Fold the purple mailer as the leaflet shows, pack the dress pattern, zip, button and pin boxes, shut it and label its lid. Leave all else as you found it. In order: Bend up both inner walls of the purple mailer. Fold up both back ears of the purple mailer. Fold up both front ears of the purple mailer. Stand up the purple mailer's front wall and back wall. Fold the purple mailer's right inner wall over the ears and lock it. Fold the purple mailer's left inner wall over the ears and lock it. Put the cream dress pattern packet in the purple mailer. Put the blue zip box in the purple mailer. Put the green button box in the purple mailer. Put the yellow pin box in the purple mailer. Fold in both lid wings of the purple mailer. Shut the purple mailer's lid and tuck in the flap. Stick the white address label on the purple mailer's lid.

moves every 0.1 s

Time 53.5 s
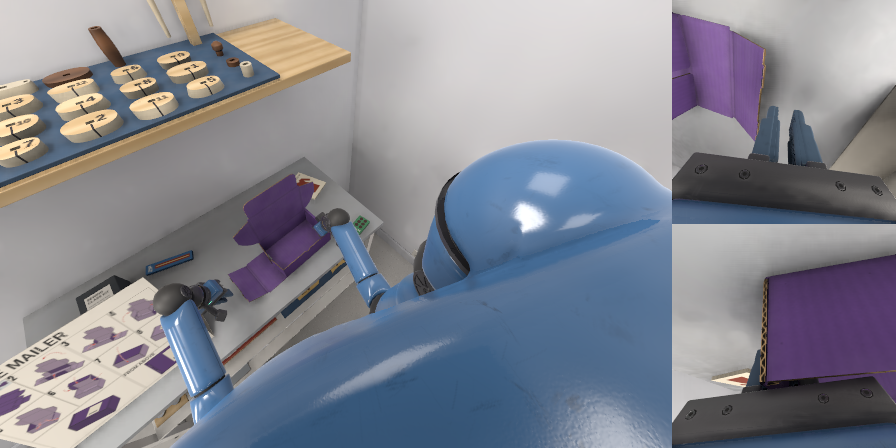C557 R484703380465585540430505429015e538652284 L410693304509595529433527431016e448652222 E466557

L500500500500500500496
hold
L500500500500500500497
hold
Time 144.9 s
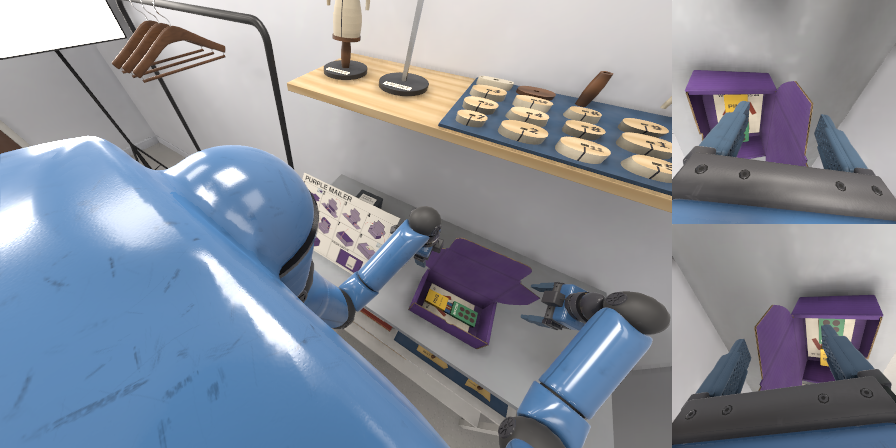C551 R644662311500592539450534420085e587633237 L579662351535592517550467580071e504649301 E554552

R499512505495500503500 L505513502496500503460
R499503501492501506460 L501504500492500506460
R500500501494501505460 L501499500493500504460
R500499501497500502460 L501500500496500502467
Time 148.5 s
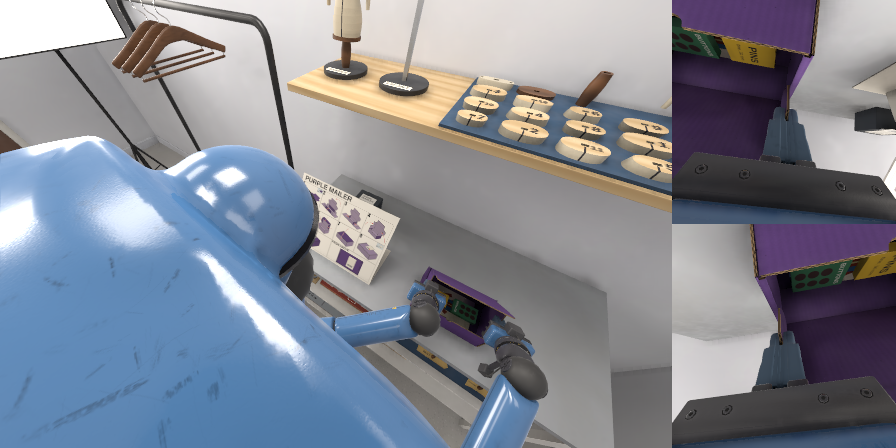C551 R625676303540565564415501553008e551653205 L580676331540566563416499554002e478653285 E554552

R501487500493497502500 L499487500495503505500
R497484494497498501527 L495484495499501503540
R492479488499499500500 L491479488501500501529
R493476483499497497540 L490474484503502500500
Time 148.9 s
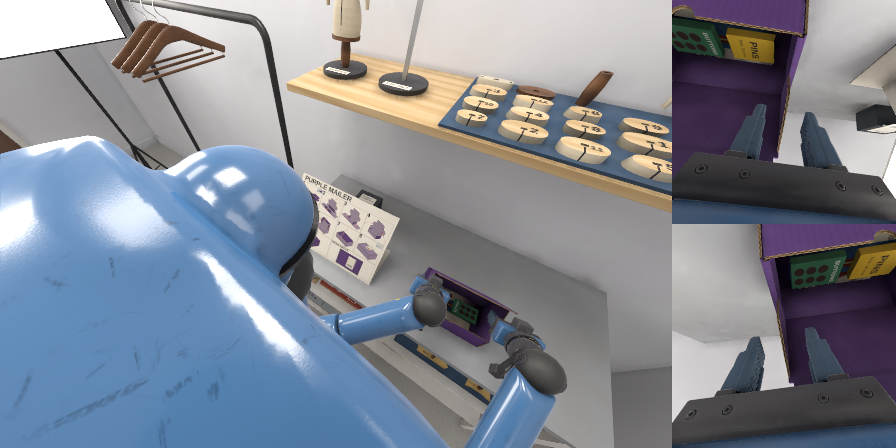C551 R624669300537570561413503550050e553653207 L578669329538571559418497557050e480654285 E554552

R513485477490487490540 L496470483507514508500
R534499475480475485531 L503469483511527517500
R535514493477466487500 L508468484514533520500
R525526515477460493500 L510468485515535521500
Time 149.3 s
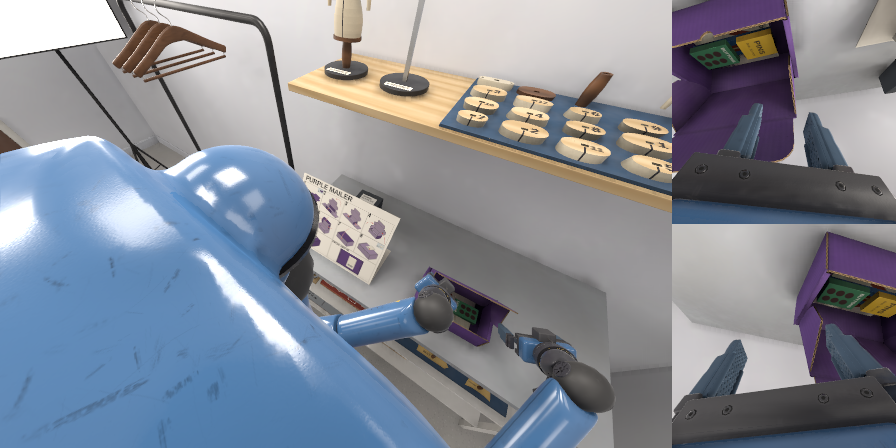C551 R634668293530578555405527514094e561651212 L578655322544570556445472579050e484654286 E554552

R518529524478459498500 L516472491516533521500
R513526523481460502500 L522476498516531521500
R504525520484460505500 L525478501515530521500
R494523517486460508500 L526479502515530521500
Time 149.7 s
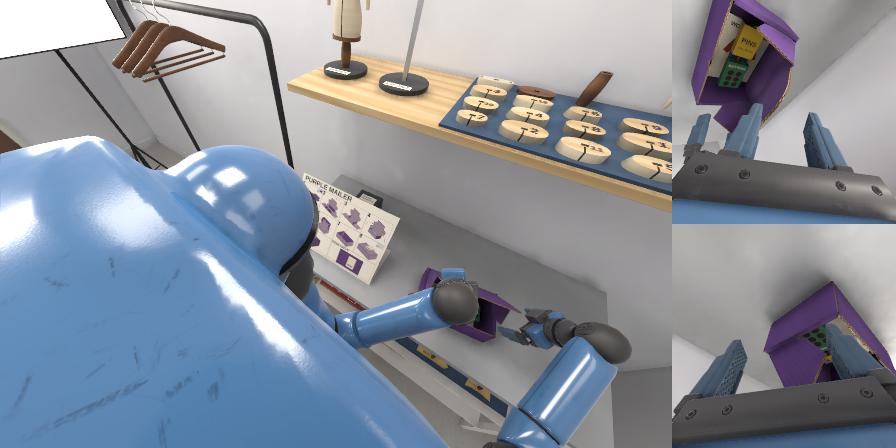C551 R639680303498592538417520448094e581640229 L587643319547573550501444583050e499652286 E554552

R488519512489465509500 L524482501514527519500
R485513508492473510500 L519485501511522515500
R487508503495483508500 L511490500507514509500
R493502501498493503500 L503495500503506504500
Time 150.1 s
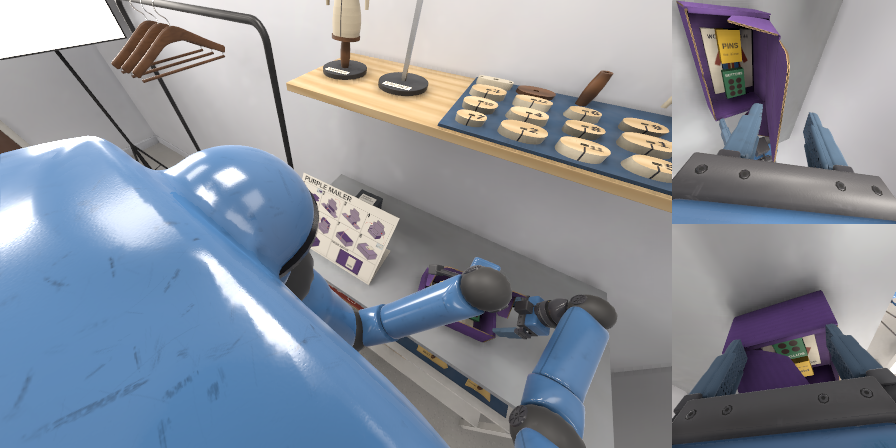C551 R634687307472594519445501416094e591628241 L595637320545576546540436566050e511648287 E554552

hold
R498499499500500500500
hold
hold
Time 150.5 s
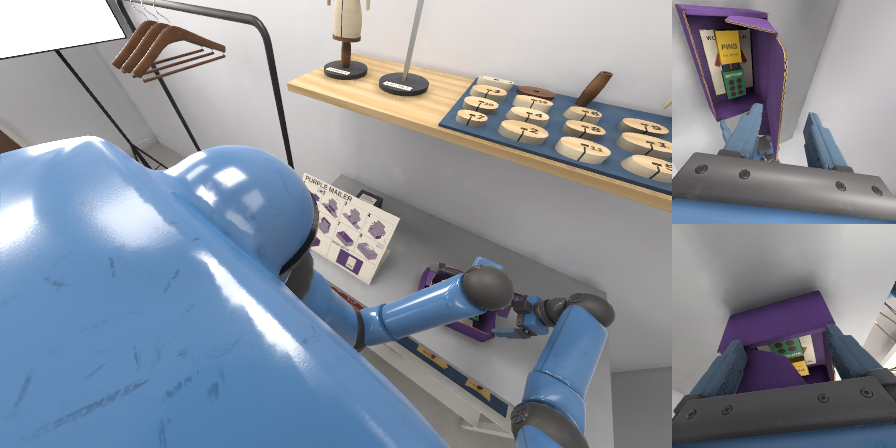C551 R633687307471594519447500415094e592627242 L595637320545576546541436565050e512648288 E554552

R501502501500499499500 L501502501500499499480
R505508504499494499500 L507514506501494499500
R507513507499490499500 L511526511503490498460
R505514505499493499500 L509528510504492497460
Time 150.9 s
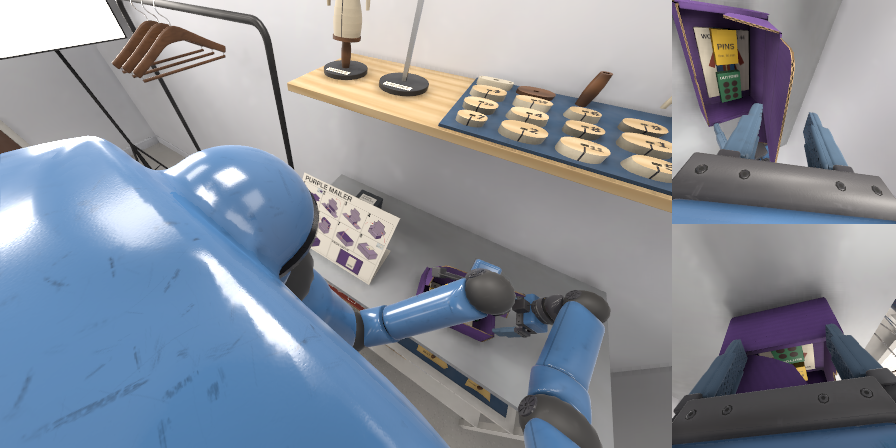C551 R635690309470594515454500411094e595622246 L598643323542574552535434567048e511649288 E554552

R502513502 L504524505503497498460
R501513500 L500518498499500500466
R501514500500500498500 L498517493
L499518494510500496500
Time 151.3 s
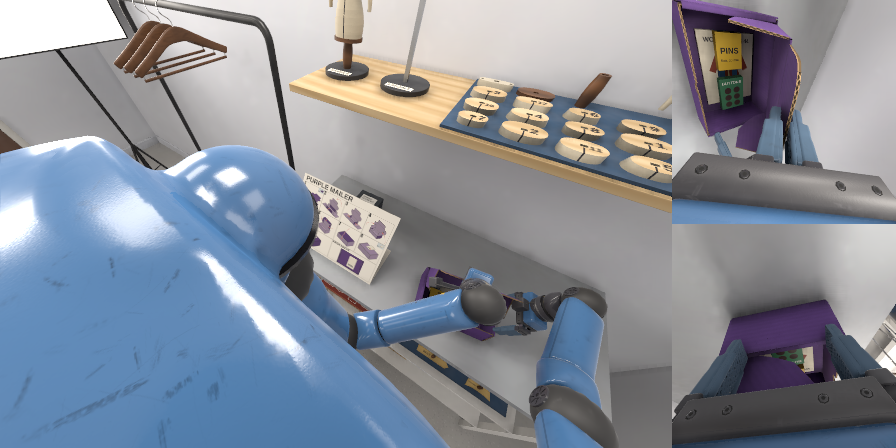C551 R637690310470594514456499410093e599619249 L599651322542573554532433567010e507650288 E554551

L498514493525499488500
L498513494530500485500
L500511498529500486500
L501510502527500487500
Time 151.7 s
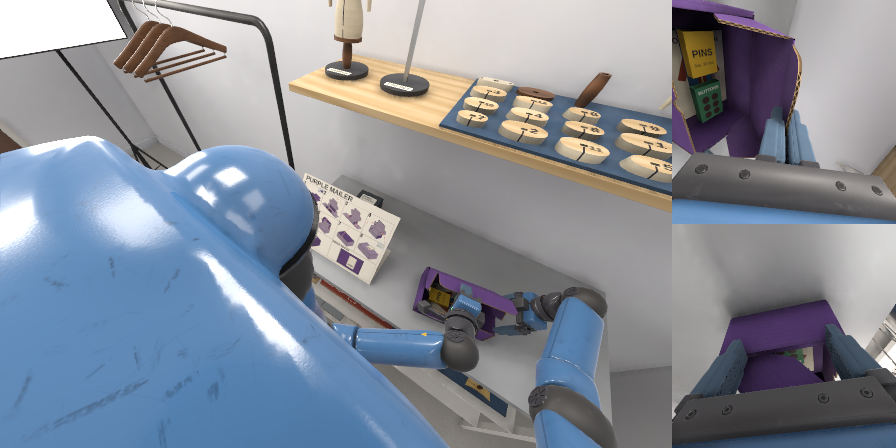C551 R636690310470594514456499410093e598619249 L597655319552536577515407534007e490653285 E554552

L502510503526500488500
L502511503524500489500
L502510504522500489500
L502510505522500489500
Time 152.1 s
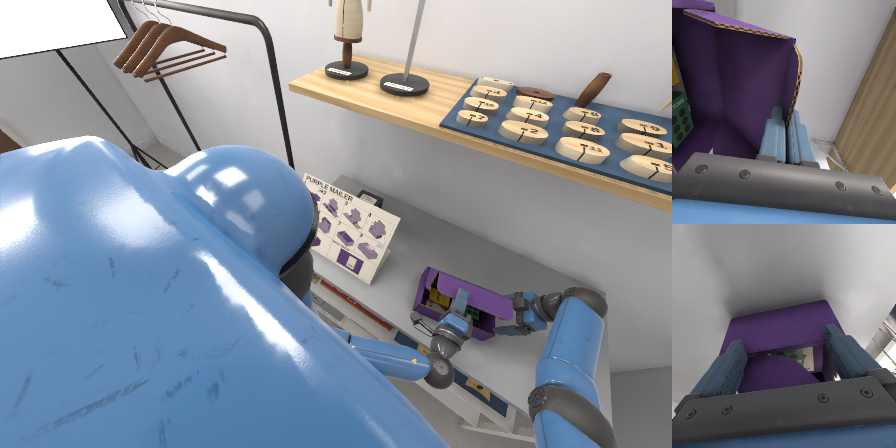C551 R636690310470594514456499410093e598619248 L597659318556496583498400497007e487654285 E554552

L503510506522500490500
L503509506520500490500
L503507506516500492527
L503502506504500498500
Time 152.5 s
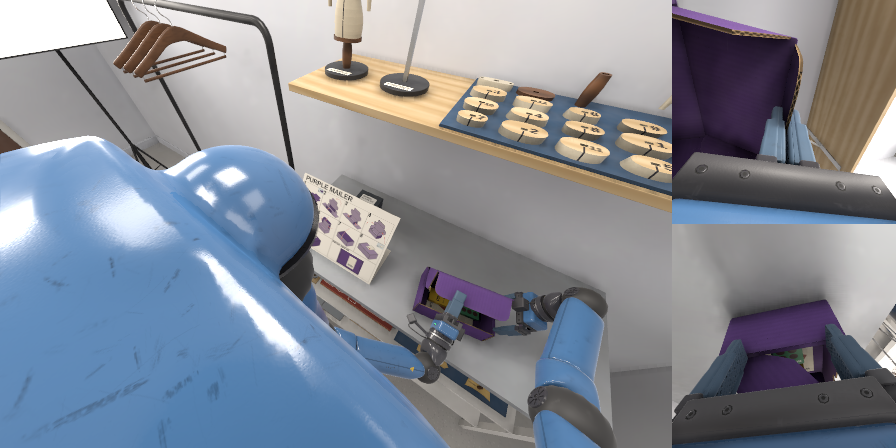C551 R636690310470594514456499410093e598619248 L597662319553463576484407467007e494653285 E554552

L502497504490499504539
L499492499480499509500
L496489492474500512500
L493482483471500514500
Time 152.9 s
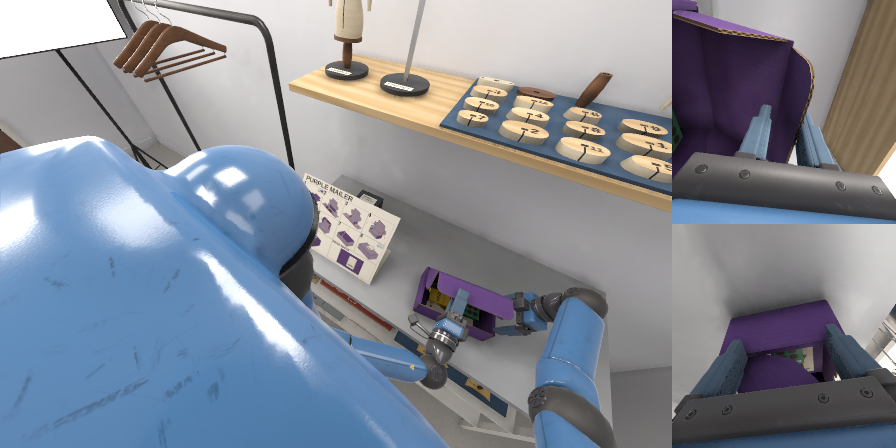C551 R637690310470594514456499410093e598619248 L596659317555491583495400492039e487653285 E554552

L492475478470500515500
L497472483471498516500
L503470492472495517500
L512472506473494518500
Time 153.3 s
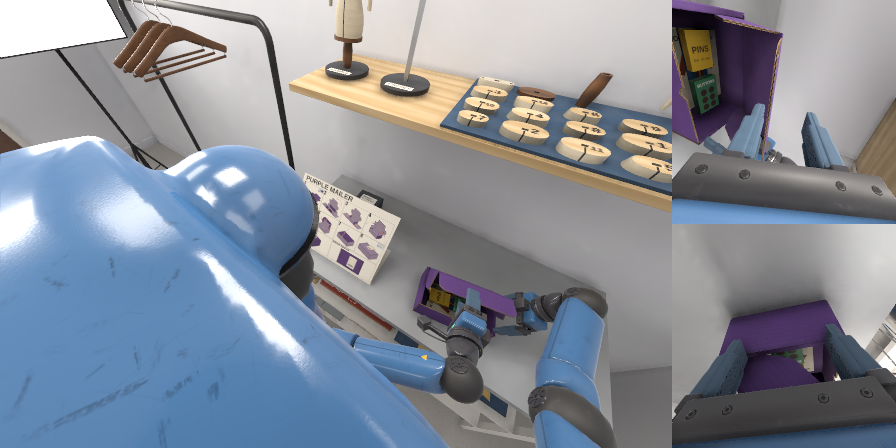C551 R637690310470594514456499410093e598619248 L593646309549540578518408536046e494653283 E554552

L519476518475494517500
L522480526478495514500
L521485528483496512500
L514492519490498507500
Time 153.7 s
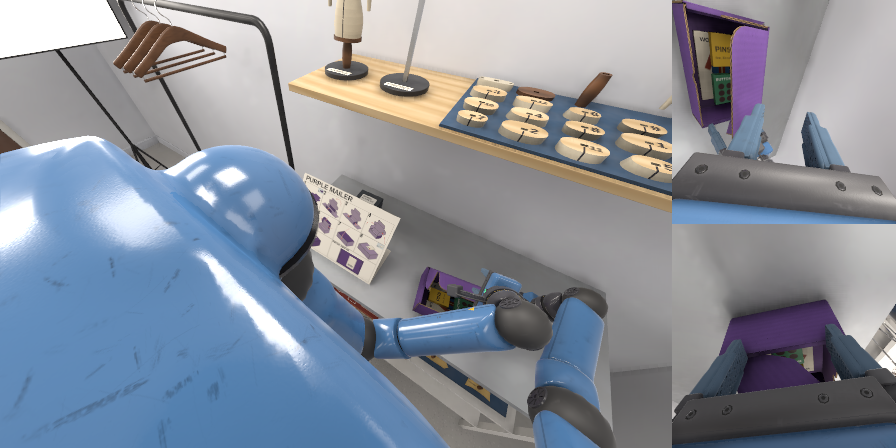C551 R636690310470594514456499410093e598619248 L600636318531572562532431565046e521645285 E554552

L506499508
hold
hold
hold
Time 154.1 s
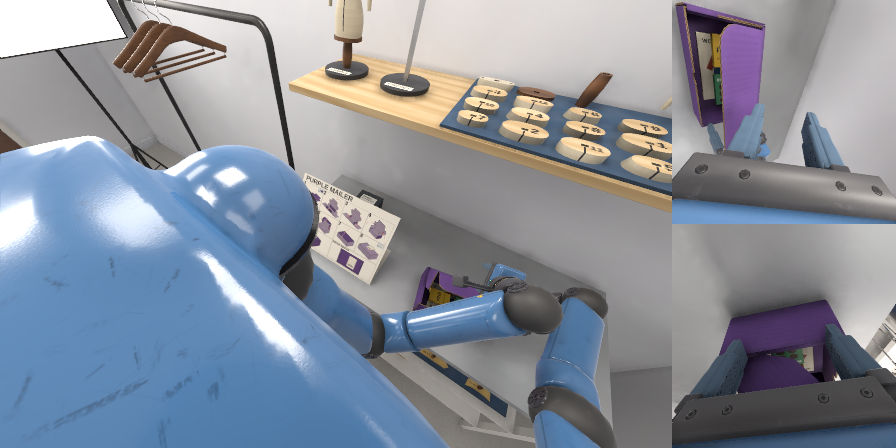C551 R636690310470594514456499410093e598619248 L601636319530574560533433567046e524644286 E554552

hold
L504502502
L506503503
L506504504
L505503503
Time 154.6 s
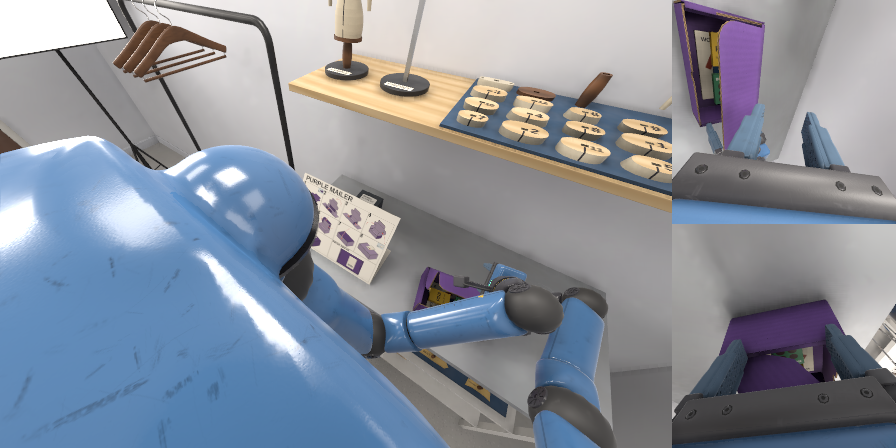C551 R636690310470594514456499410093e598619248 L602636320530574560533433567046e524644286 E554552

hold
hold
L503506503
L506525508499499501500
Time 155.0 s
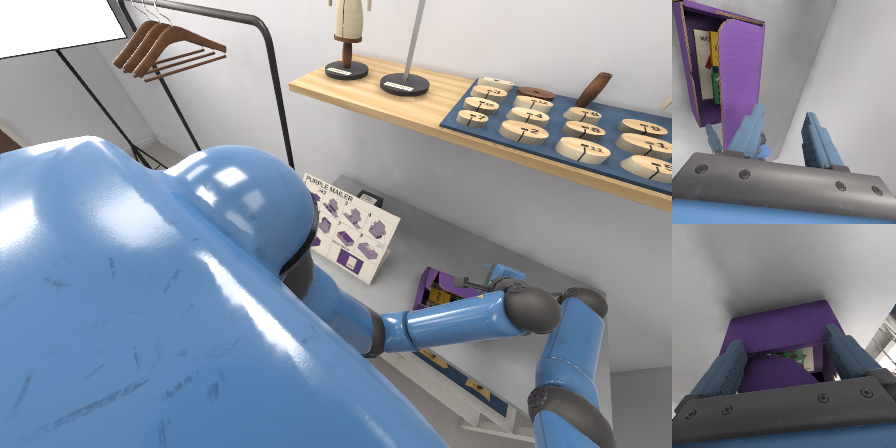C551 R636690310470594514456499410093e598619248 L603638320530574560532433567046e524644286 E554552

L507543511498498502500
L504539506497498502500
L501526499496500502500
L499522495494500503500
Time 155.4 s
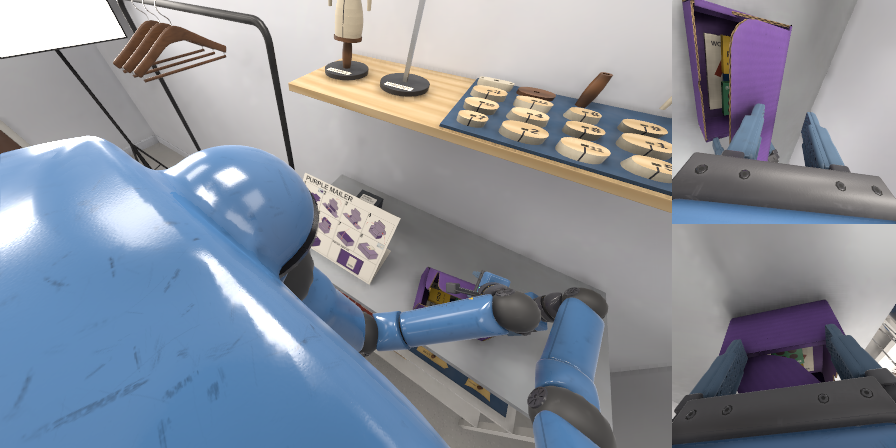C551 R636690310470594514456499410093e598619248 L603653321527578556533438571045e519646287 E554552

L498525493492500504500
L499527495492500504500
L501529498492500504500
L502529501493500504500
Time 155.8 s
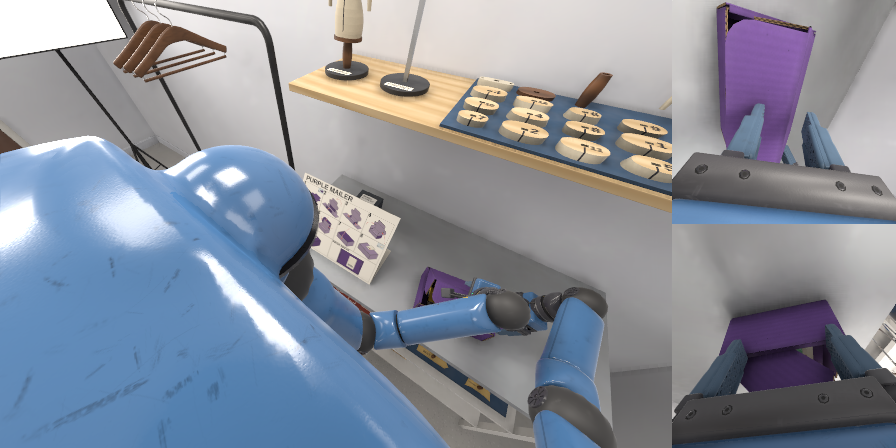C551 R637690310470594514456499410093e598619248 L602664318522586546536449578046e517647288 E554552

L503526503494500504500
L504523505494500504500
L505521506494500503500
L505518507495500502500
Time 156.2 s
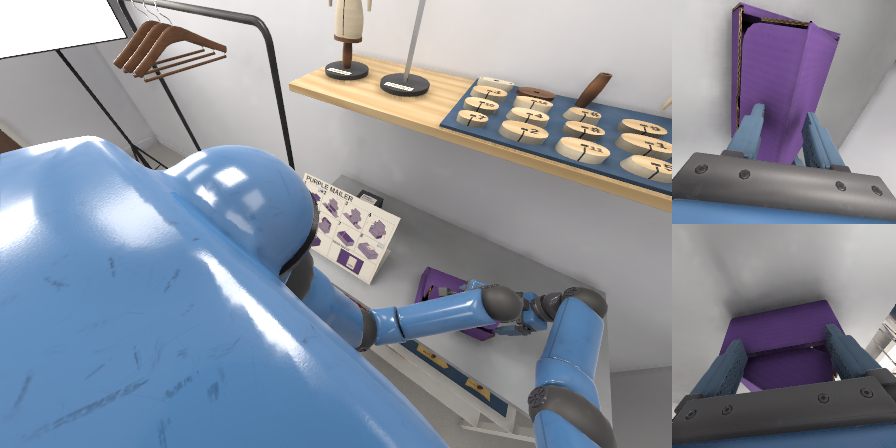C551 R637690310470594514456500410093e598619248 L602672318518591538538458583046e518647289 E554552

L505514507496500502500
L504513505498500502500
L503514503499500501500
L502515501
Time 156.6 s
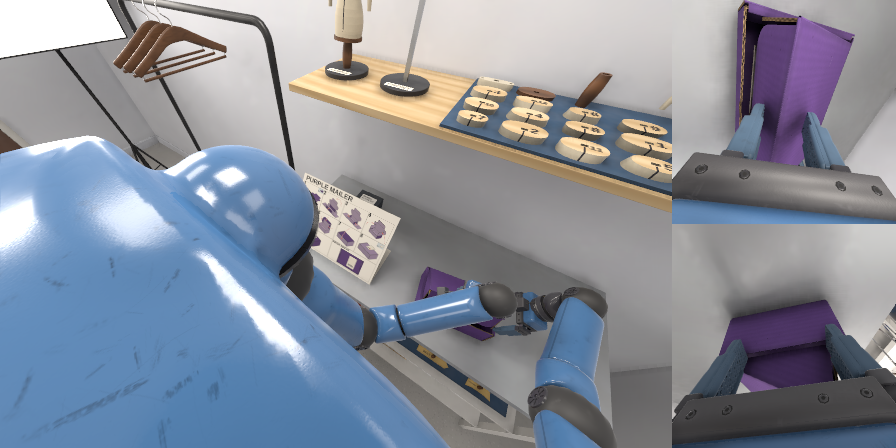C551 R637690310470594514456499410093e598619248 L602677318516593534539463584046e518647290 E554552

L502515500502500499516
L501515499503500499500
L499513496
L496512490500500501500
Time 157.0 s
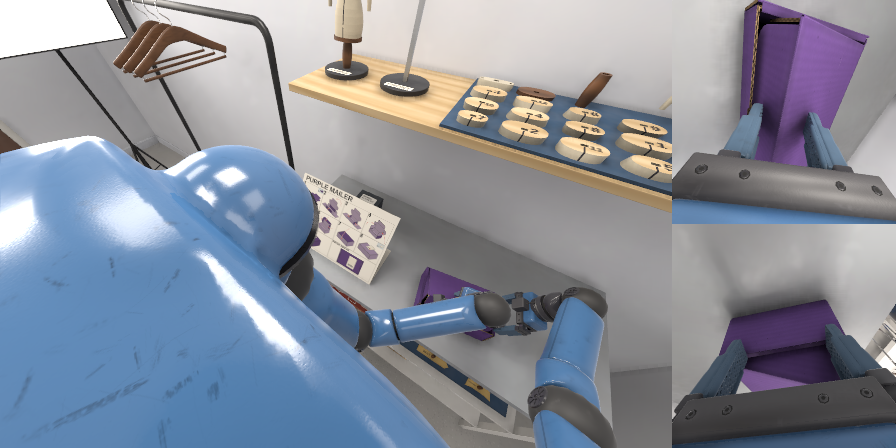C551 R636690310470594514456499410093e598619248 L600682316517592536539460583057e515648289 E554552

L494511486498500501500
L496515489498500501500
L499519494
L501521497
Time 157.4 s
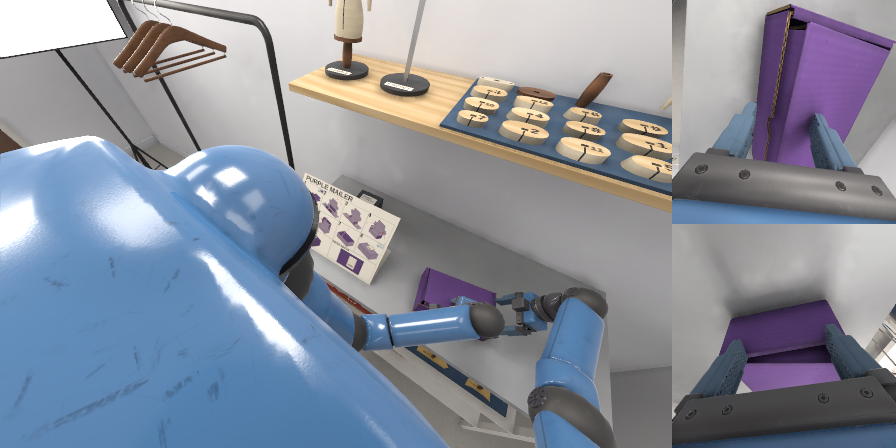C551 R636690310470594514456499410093e598619248 L598688311516592535539462584063e511649287 E554552

L502519499
L502514500
L502509501
hold
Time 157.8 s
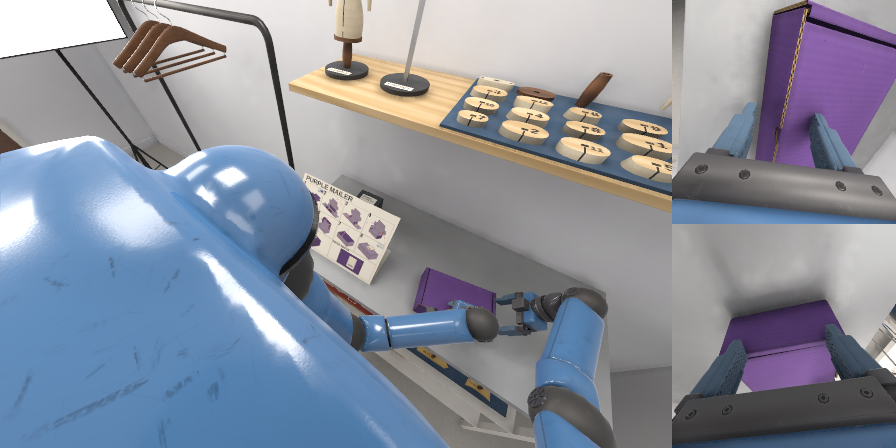C551 R636690310470594514456499410093e598619248 L598693311516592535539462584063e510649287 E554552

R501512500
R502505501500499499500 L503496501
R502495502500498499500 L502487501
R502483503 L502474501
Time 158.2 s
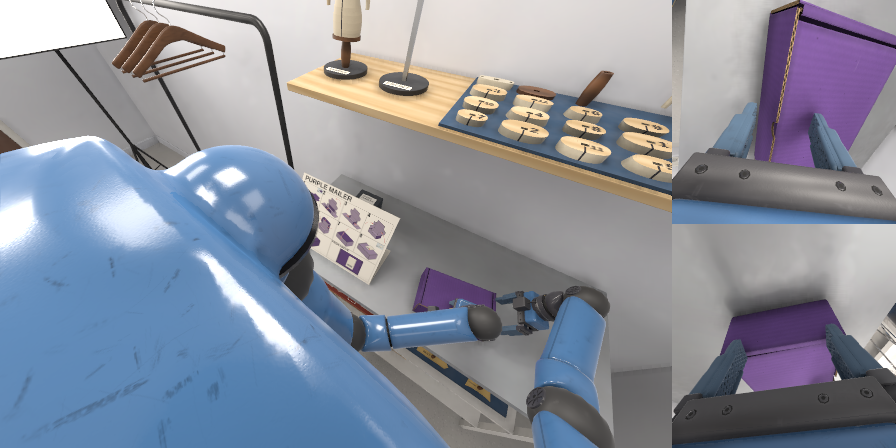C551 R635688309470594514457499410094e596619247 L597689310516593534539462584062e509649286 E554552

R500475501 L501467501
R498483499 L499477500
hold
R500499500
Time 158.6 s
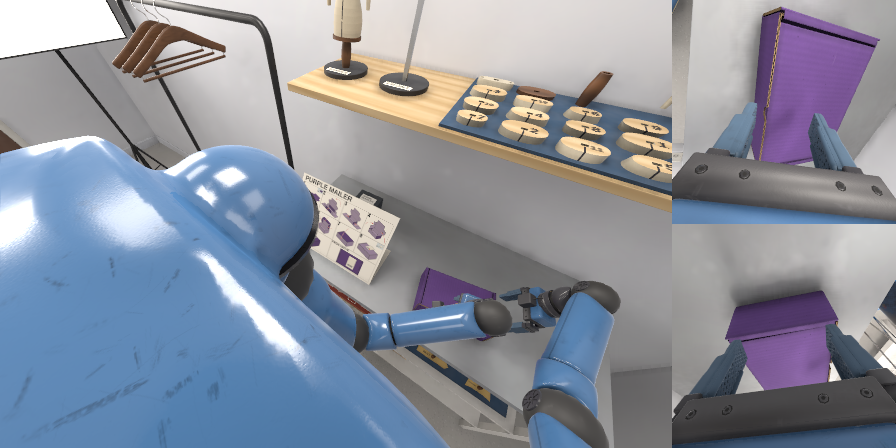C551 R636682310471595514457500410094e596621247 L598681311516593534539462584062e512649287 E554552

hold
hold
hold
L499499499
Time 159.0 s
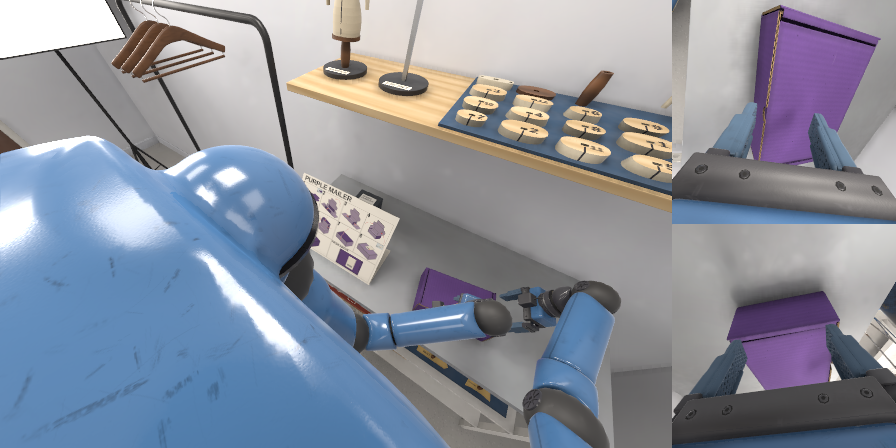C551 R636682310470595514457500410094e595621246 L597681310516593534539462584062e511649286 E554552

L497498498
L497498498
hold
hold
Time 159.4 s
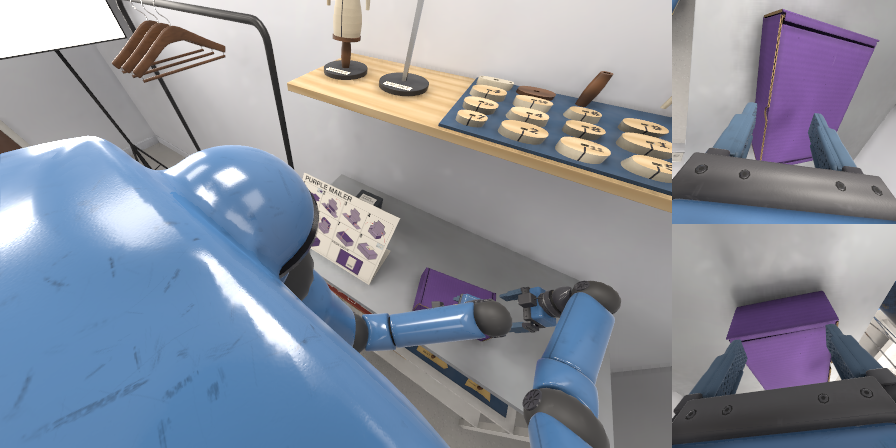C551 R636682310471595514457500410094e596621246 L597681310516593534539462584062e511649286 E554552

hold
E493500
E472500
L499500500 E442500
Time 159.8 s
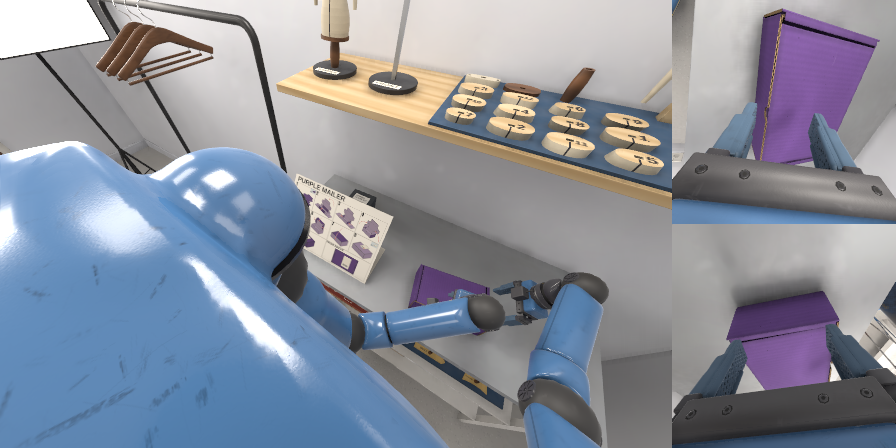C551 R630682318470595512463500407094e595621252 L592681316514593535534462586062e507649287 E551552

E409500
E382500
E364500
E357500
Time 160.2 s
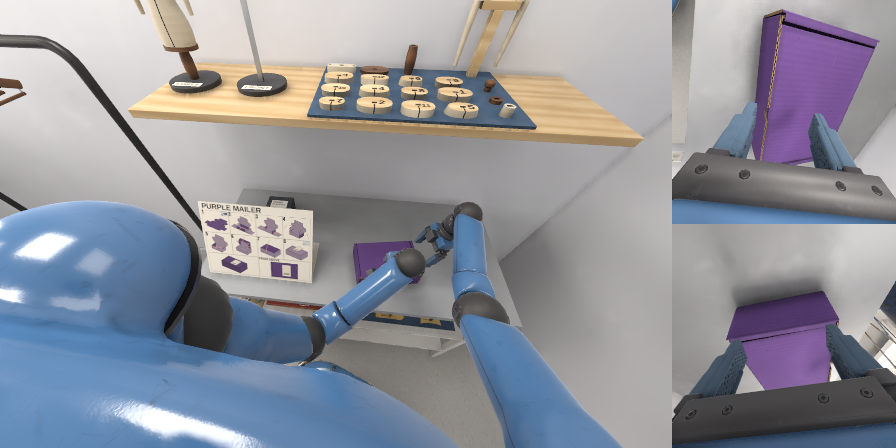C551 R573682370468595495514500401094e574621295 L540681349494593537487462592062e481649282 E521552

E363500
E380500
E408500
E442500
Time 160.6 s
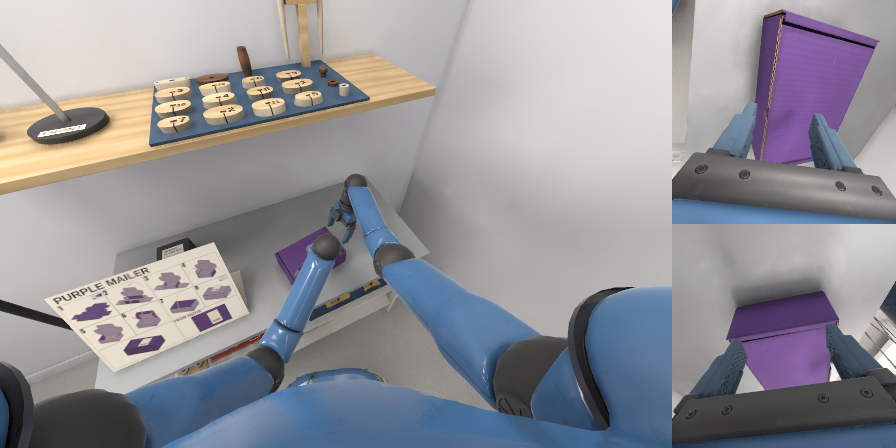C551 R498682386474595480560500420094e535621321 L480681352477593530444462574062e461649265 E492551

hold
hold
hold
hold
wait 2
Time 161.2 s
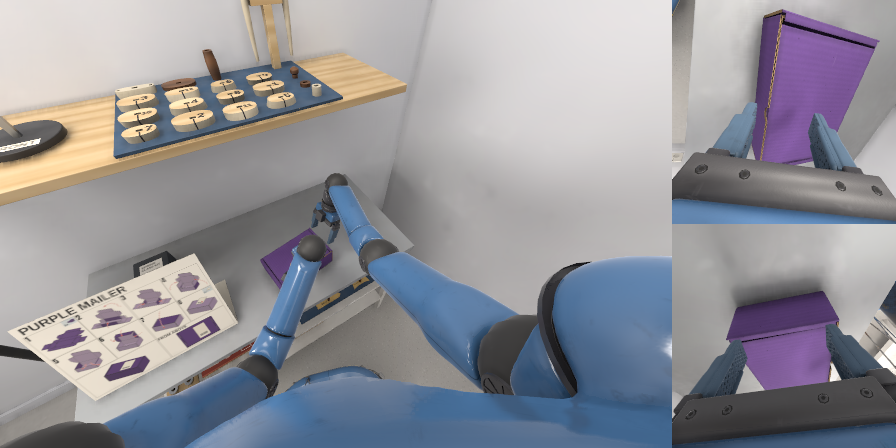C551 R488682386475595479565500424094e530621323 L472681350475593528439462570062e459649262 E488552

R503490503508498508460 L491502485501492496500
R506479506516496515460 L481504471502484492500
R508474506519496519460 L477505464503480490500
R508468507521495522460 L474505459503476489500
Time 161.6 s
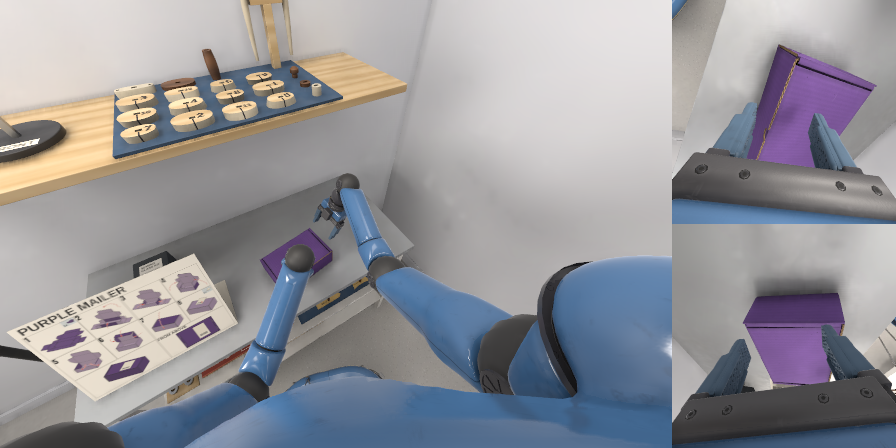C551 R490675388458591495566527430078e537631314 L465683340479594526423468555062e454652252 E488552

R509465507523494525466 L471506455503474488500
R510463508524494526500 L470506455504473488500
R510462508522494528500 L470507456506473489500
R509460506519494530500 L469507456508473490500
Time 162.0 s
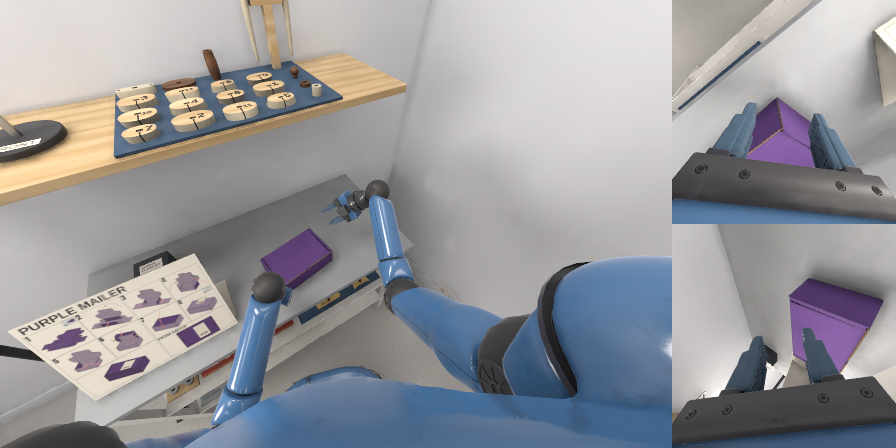C551 R494659392426565517552571453044e548640305 L452685320486596526403482516062e447653229 E488551

R510459505517494532500 L469506456510473492500
R512458504515494533500 L469505456510474493500
R513460504514495531500 L470505458509475493500
R511468503512496525500 L476504468508480494500
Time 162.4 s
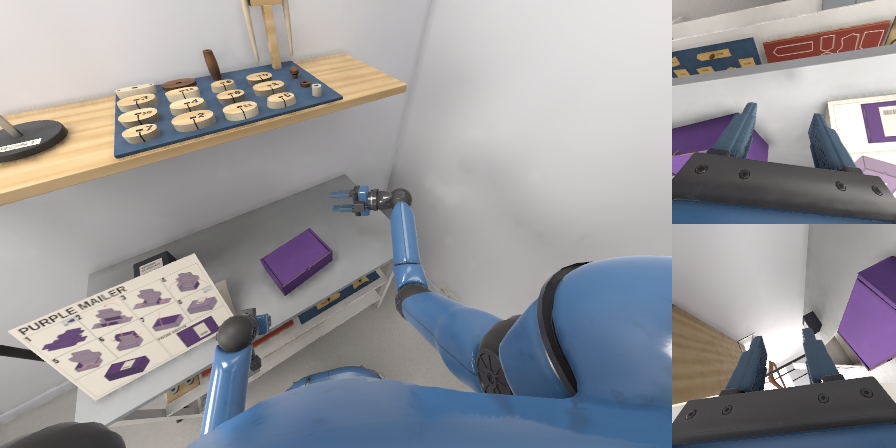C551 R499641394404519520514596475044e554641303 L439688300486593535404495474062e449647201 E488551

R507478503508497517500 L484503479506487496500
R504490502504498509500 L492502490502494499500
R501498501 L498501498500498500500
hold
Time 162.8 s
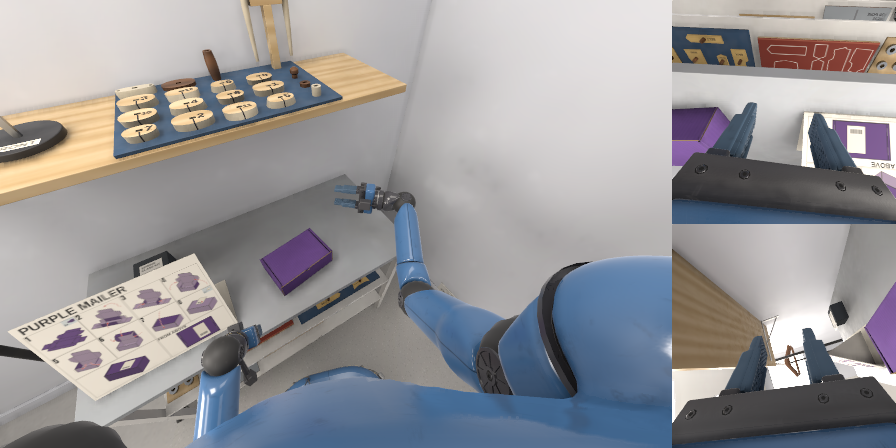C551 R501635394402502518499599483044e555641304 L434689294485591538407500462062e454643193 E488551

L500500500
hold
hold
R500500499 L500499499
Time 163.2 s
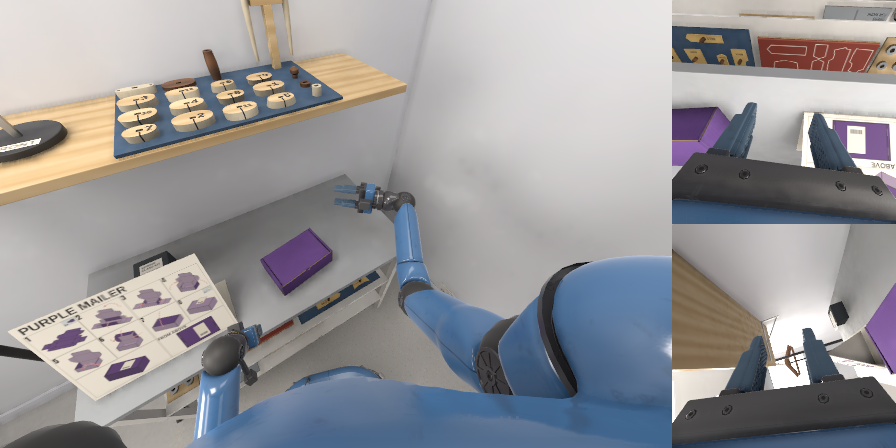C551 R501635394402502518499599483044e556641304 L434689294485591538407500462062e454643193 E488551

R500500499 L500499499
hold
hold
B500501501
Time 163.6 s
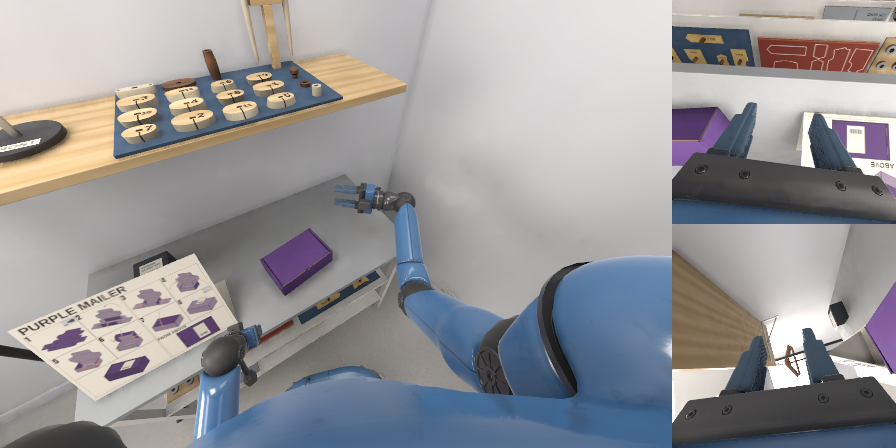C551 R501635394402502518499599483044e556641304 L434688294485591538407500462062e454643193 E488552

B501505509
B502511521
B503519534
B503526545
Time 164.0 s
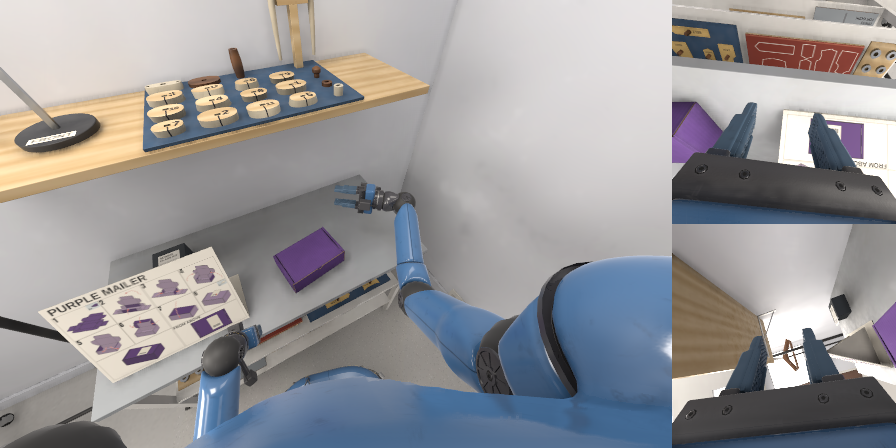C551 R501635394402501518498599483044e557641303 L434688294484591538407500462062e453643194 E488552

B504531555
B504535563
B504539569
B503540572
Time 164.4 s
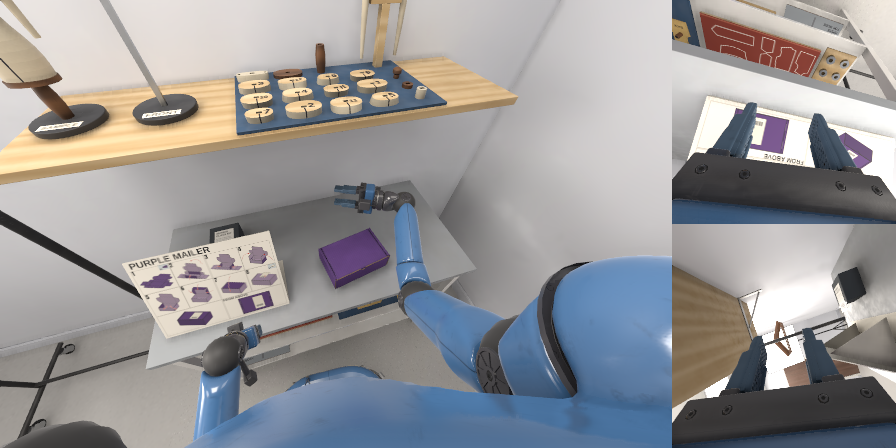C551 R501635394402502518499599483044e560641302 L434688294485591538407500462062e455643194 E488552

B503540572
B504539571
B504538568
B504534562
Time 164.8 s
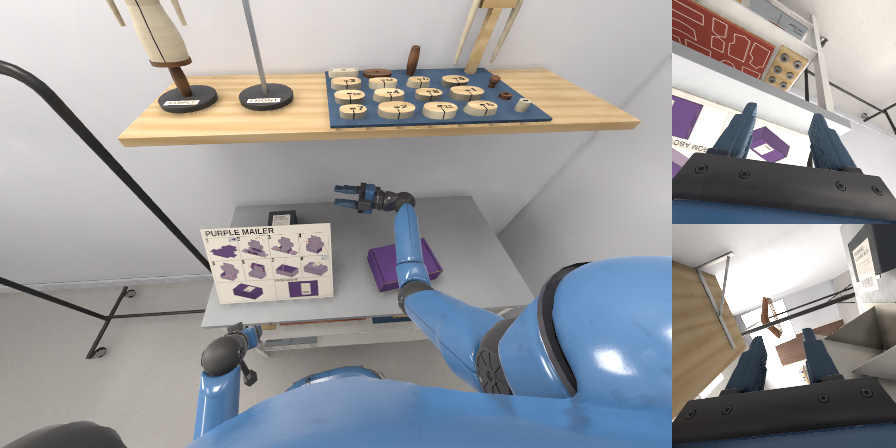C551 R501635394402502518499599483044e560641303 L435689294485591538407500462062e455643194 E488552

B503530553
B503524543
B502517532
R504499499 B502510520
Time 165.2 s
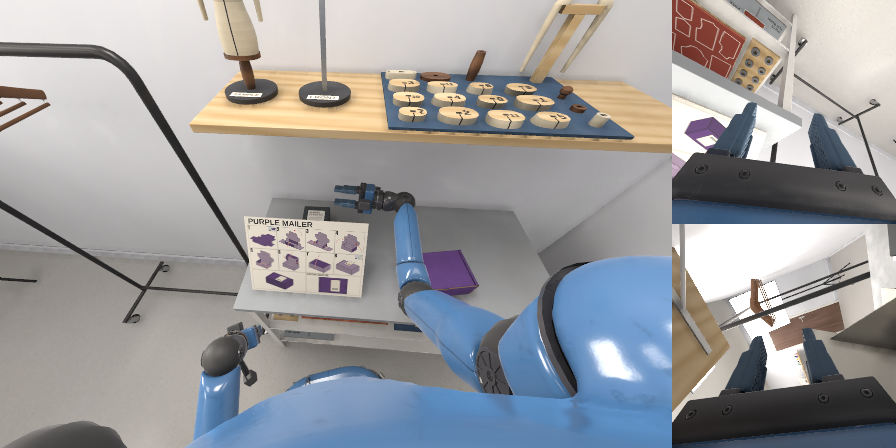C551 R502635394402502518499599483044e558641304 L435689294485591538407501462062e455643194 E488551

hold
hold
hold
hold
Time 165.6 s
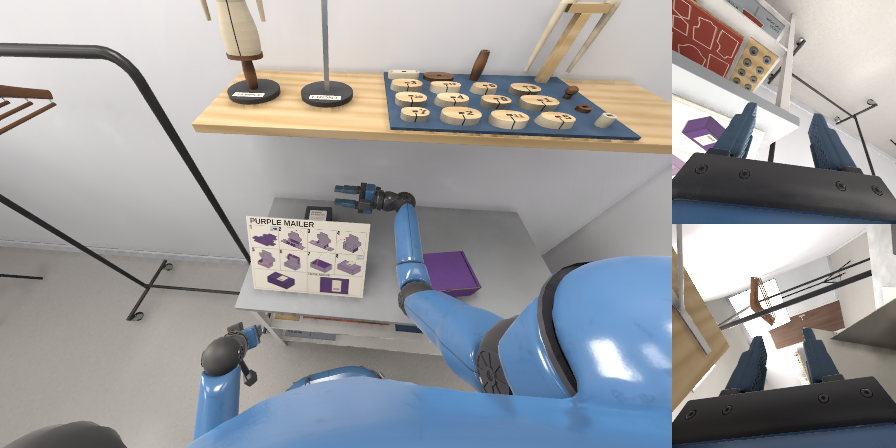C551 R501635394402502518499599483044e555641304 L434688294485591538407500462062e453643193 E488552

hold
hold
hold
hold
